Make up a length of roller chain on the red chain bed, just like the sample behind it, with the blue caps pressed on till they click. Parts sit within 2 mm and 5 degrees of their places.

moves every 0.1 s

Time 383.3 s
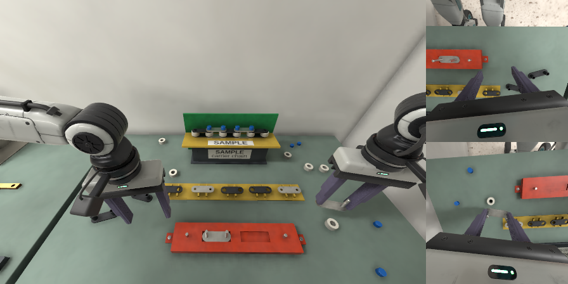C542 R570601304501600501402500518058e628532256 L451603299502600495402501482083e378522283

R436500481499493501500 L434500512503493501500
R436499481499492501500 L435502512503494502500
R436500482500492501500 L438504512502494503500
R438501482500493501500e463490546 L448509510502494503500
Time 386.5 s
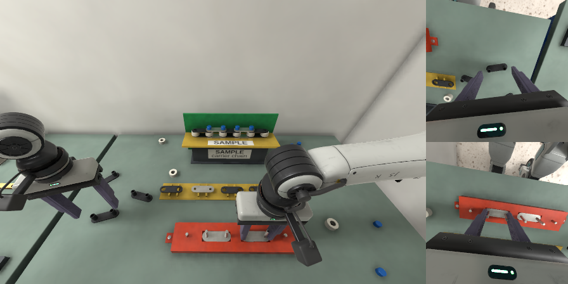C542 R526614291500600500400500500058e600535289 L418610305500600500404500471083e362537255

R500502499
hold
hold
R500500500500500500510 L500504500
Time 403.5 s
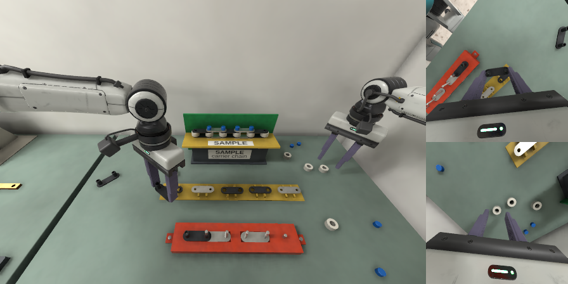C542 R603610349500600500430500571048e616537275 L467602313492599491419499559063e401520302

L566500478499483499500e555494522
L567500478500483499500e558496518
L568500479501483499500e560497513
L568500478500483499500e561498508
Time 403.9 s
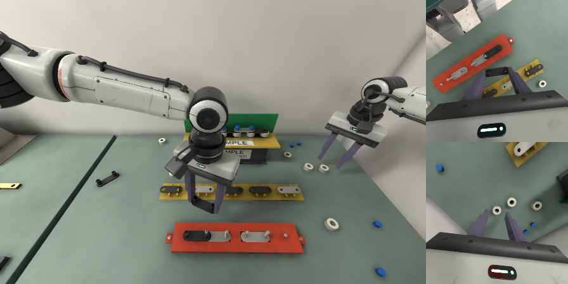C542 R603610349501600500430500571048e616536275 L500602303494599489406498533063e434517311

L568500478500483498500e559500503
L566500479500484499500e559502498
L565501480500484499500e558503493
L556503483500486499500e550503490
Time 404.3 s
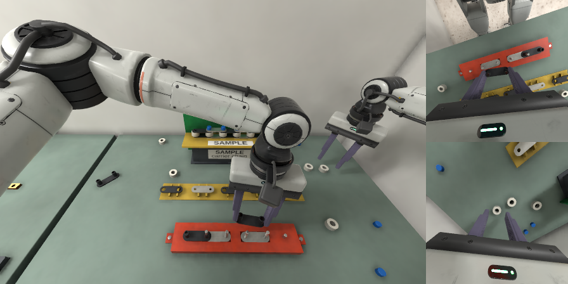C542 R603610349500600500430500571048e616537275 L525602294497599488401498513063e454518310

L544505487501489498500
L528505492501493498500
L516504496500496499500
hold
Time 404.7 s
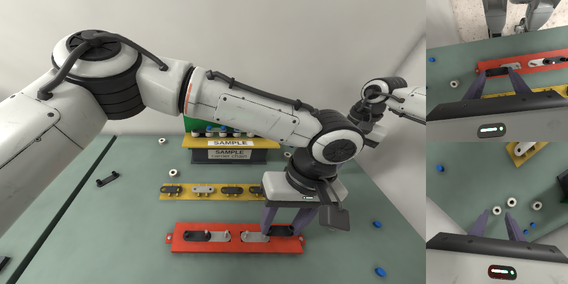C542 R603610349500600500430500571048e616536275 L538604290499599488400499501063e466520306

hold
L500500501
hold
hold
hold
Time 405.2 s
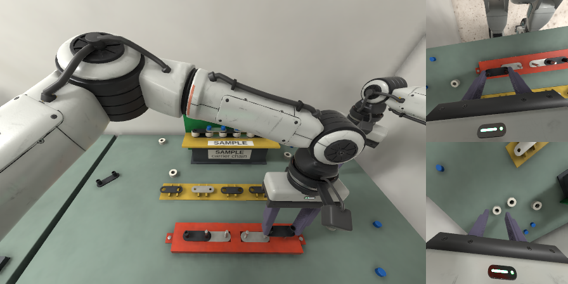C542 R603610349500600500430500571048e616536275 L539604290499599488400500500063e466520306

L500501500
L500503500
L500505501
L500506500
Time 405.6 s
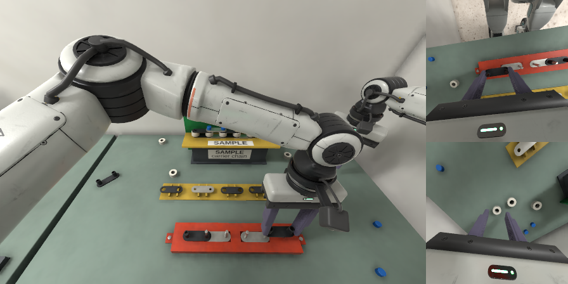C542 R603610349500600500430500571048e616537275 L539606290499599488400499500063e466521306

L500506500
L500505500
L500505500
L500505500
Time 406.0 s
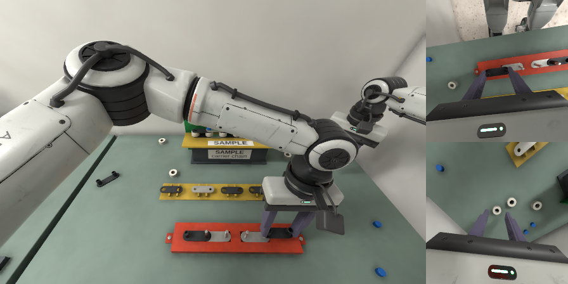C542 R603610349500600500430500571048e616537275 L539608290499599488400499501063e467522307

L500505500
L500506500
L500506500
L500506500
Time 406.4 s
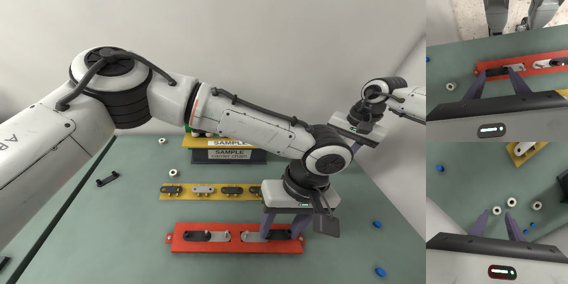C542 R603610349500600500430500571048e616537275 L539611290499599488400499501063e467524307

L500505500
L500505500
L500505500
L500506500
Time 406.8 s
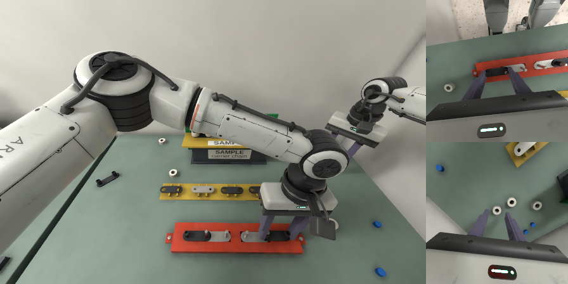C542 R603610349500600500430500571048e616537275 L539613290499599488400499501063e467525307

L500506500
L500504500
L500502500
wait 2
L500501500500500500510
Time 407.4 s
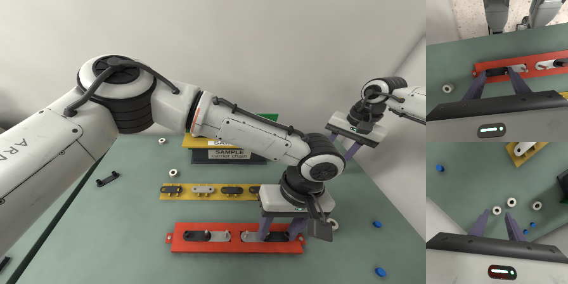C542 R603610349500600500430500571048e616537275 L539615290500599488400500501063e467526307

L500501500500500500508
hold
hold
hold
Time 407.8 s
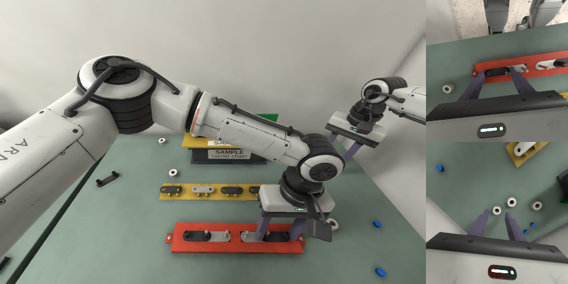C542 R603610349500600500430500571048e616537275 L539615290500599488400500501072e467526307

hold
hold
hold
L500493500e499493499
L500486500e497490499
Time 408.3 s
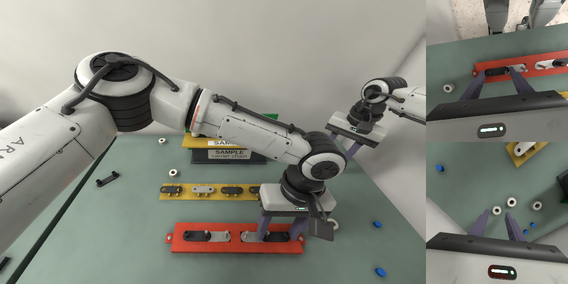C542 R603610349500600500430500571048e616537275 L539613290500599488400500501071e467525307

L499478500e496487499
L497475501500499500513
L489481504500498500500
L479491508501496500500
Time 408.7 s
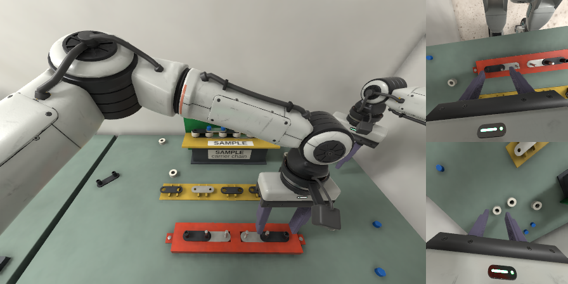C542 R602611349500600500430500571048e616537275 L535605291500599488400500498071e464520307

L465497513501494500500
L453499517501493500500e453490508
L444500520501491500500e445488505
L439500521501490501500
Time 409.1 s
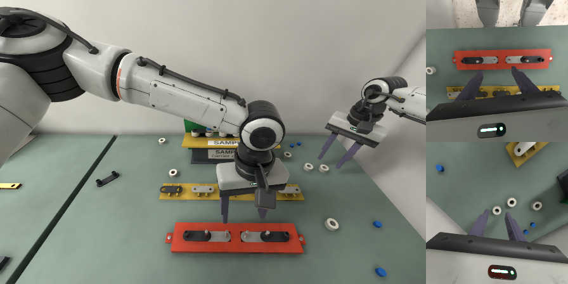C542 R603610349500600500430500571048e616536275 L510604300502600491401501484084e437515310

L438500521501490501500
L438501522501490501500
L437501522501490502500e441498487
L437500522501490502500e443498482
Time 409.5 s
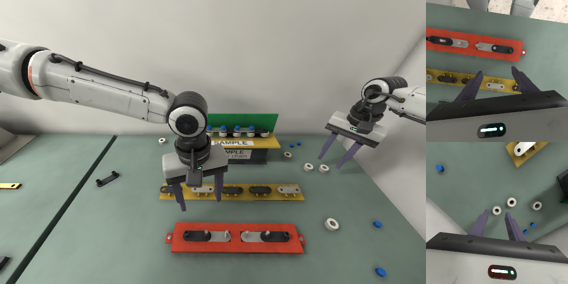C542 R603610349500600500430500571048e616536275 L487604308503600493404501471084e417514307

L438500522502490501500e445502478
L438500522502490501500e447505474
L437500522501490502500e453507472
L437500523501490502500e457509470
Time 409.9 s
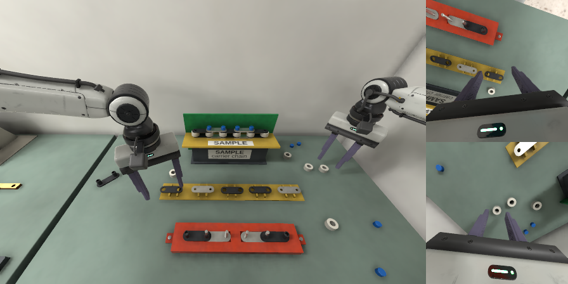C542 R603610349500600500430500571048e616537275 L460604317503600495410501457084e393516295

L437500523501490502500e462509469
L437500523502490502500
L437500522502490502500
L437500523501490502500
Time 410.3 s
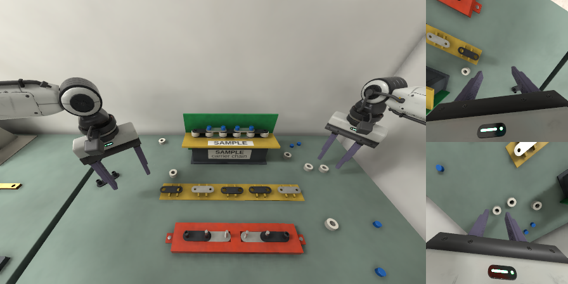C542 R603610349500600500430500571048e616537275 L433604327503600498417501444084e376522281

L438502523501490503500
L441504521501491503500
L450509518501492502500
L461513514501494502500
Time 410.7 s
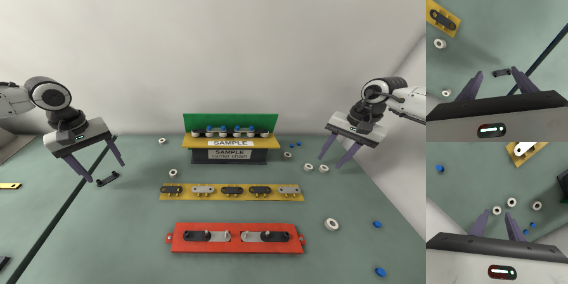C542 R603610349500600500430500571048e616537275 L409607335501600499425500433084e370527272

L475513510501496502500
L487510505
L494505502
hold
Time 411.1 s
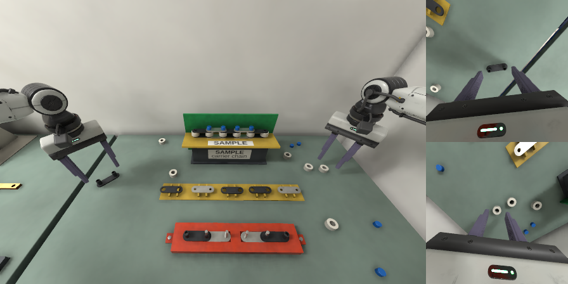C542 R603610349500600500430500571048e616537275 L404610337500600500427500432084e369529272

hold
hold
L500504501
L500509501500499500500
L500516500
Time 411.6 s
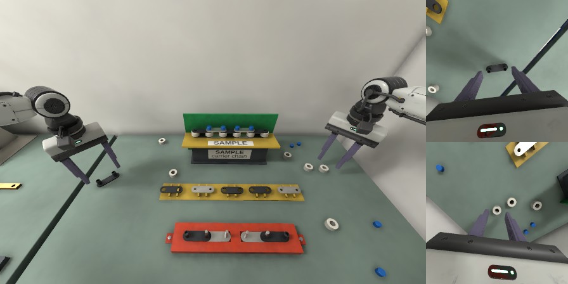C542 R603610349500600500430500571048e616537275 L404613337500600500428500431084e369530272

L500520500
L500518500
L500512500
hold
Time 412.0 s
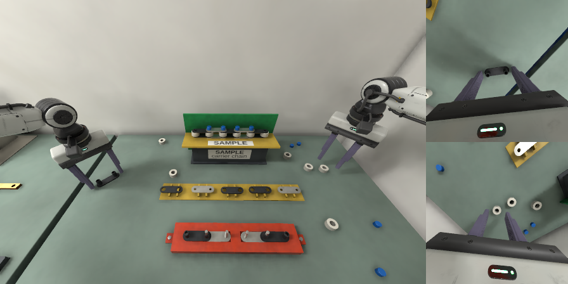C542 R603610349500600500430500571048e616537275 L404620337500600500428500431084e370531273

L500501500
hold
L500500500500500500466
hold
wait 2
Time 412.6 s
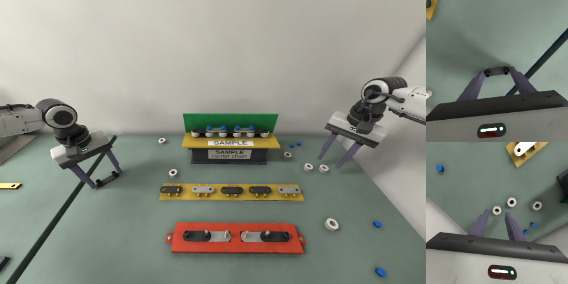C542 R603610349500600500430500571048e616537275 L404620337500600500428500431066e370532273

hold
hold
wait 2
L500493500
L500485500
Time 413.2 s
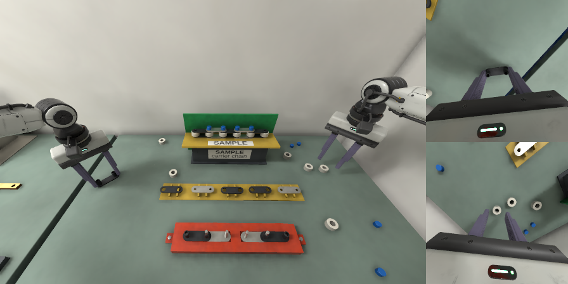C542 R603610349500600500430500571048e616537275 L404619337500600500428500431063e370531273

L501472500
L504464498500501500500
L513466494500503500500
L524475489499505500500
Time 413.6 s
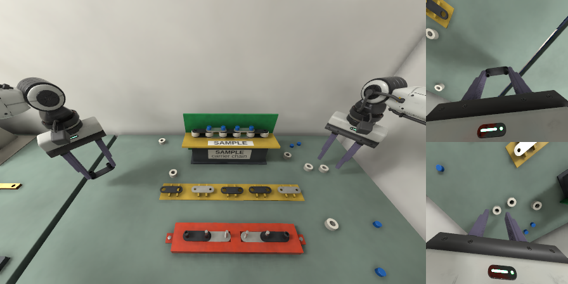C542 R603610349500600500430500571048e616537275 L406606336500600501426500432063e369529271

L539487484499508500500e505490507
L551496479500510500500e509489513
L558499475500511500500e513488518
L561500474500512499500
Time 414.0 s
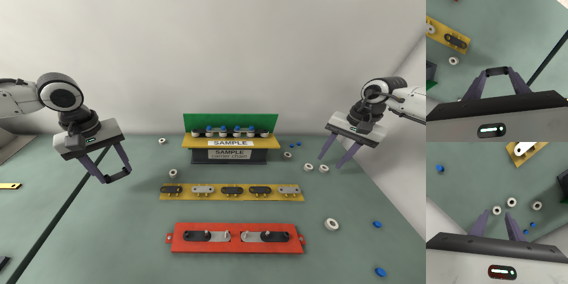C542 R603610349500600500430500571048e616537275 L427602327499600501418500443063e373524276

L562500474499513499500
L563500473499513499500
L563500473499512499500e536485534
L563500473500512499500e541485534
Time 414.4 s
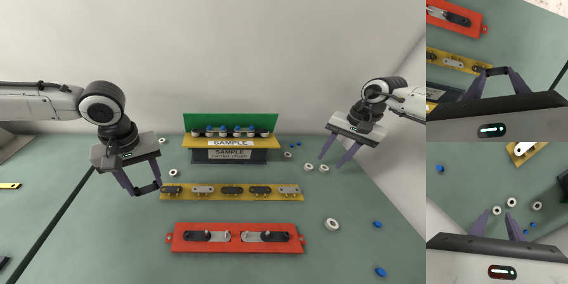C542 R603610349501600500430500571048e616536275 L454602316499600500408499460063e386519290

L563500474500513499500e548487534
L563500474499513499500e554490532
L564500473499512498500e559494528
L564500473500512498500e562494522
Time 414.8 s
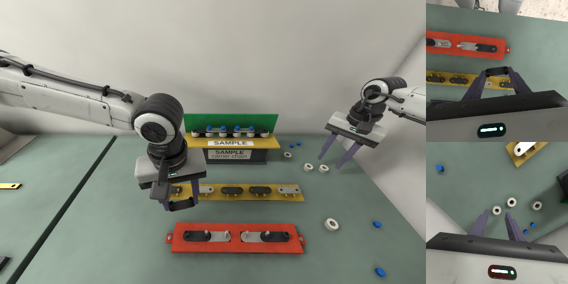C542 R603610349501600500430500571048e616537275 L484602303499600500402499480063e416513306

L563500474500512499500
L560501475499512499500
L552503479499510499500
L541505484500508498500
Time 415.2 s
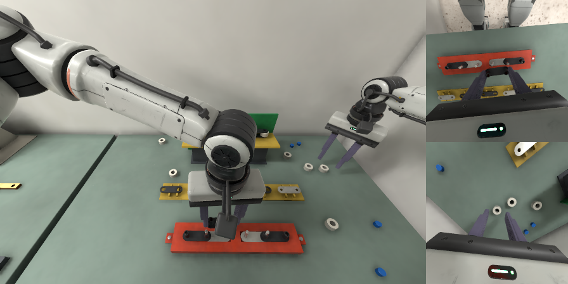C542 R602610349500600500430500571048e616536275 L505603293498600500400498495063e436514310

L527505490500505498500
L515503495
L506501498500501499500
hold
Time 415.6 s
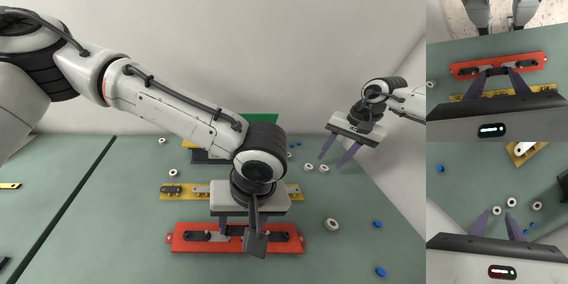C542 R603610349500600500430500571048e616536275 L513604290500600500400500500063e444515310

hold
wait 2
L500501500
L500502500
L500504500
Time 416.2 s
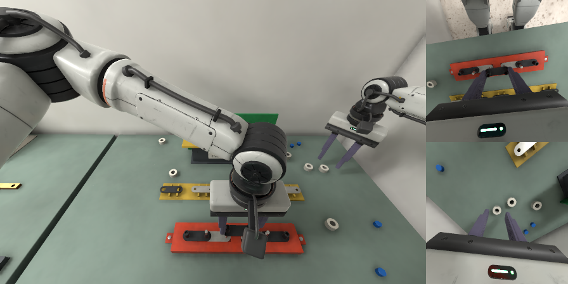C542 R603610349500600500430500571048e616536275 L513605290500600500400500500063e444515310

L500505500
L500506500e504499499
L500506500
L500505501
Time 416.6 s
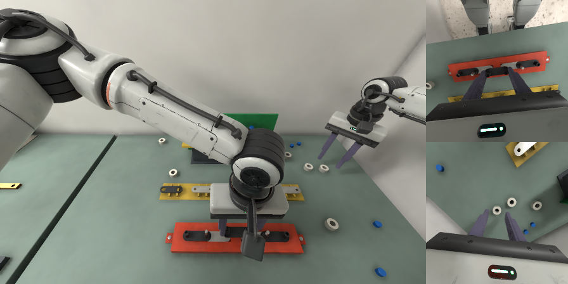C542 R603610349500600500430500571048e616536275 L513607290500600500400500500063e445516310

L500505500
L500505500
L500505500
L500506500
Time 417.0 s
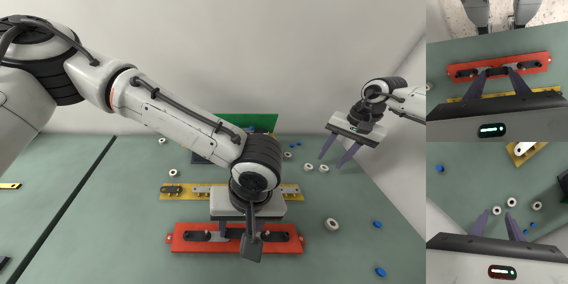C542 R603610349500600500430500571048e616536275 L513610291500600500400500500063e445517311

L500506500
L500505500
L500505500
L500506500
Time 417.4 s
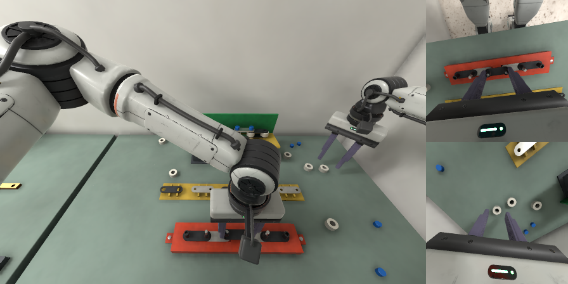C542 R603610349500600500430500571048e616536275 L513612291500600500400500500063e446518311

L500506500
L500505500
L500505500
hold
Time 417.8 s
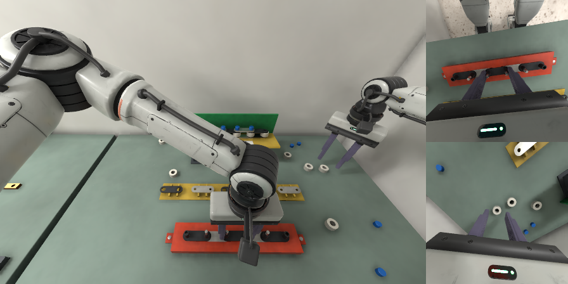C542 R603610349500600500430500571048e616536275 L513615291500600500400500500063e446520311

L500501500
hold
hold
R500505500 L500501500500500500510
R500510499 L500501500500500500508
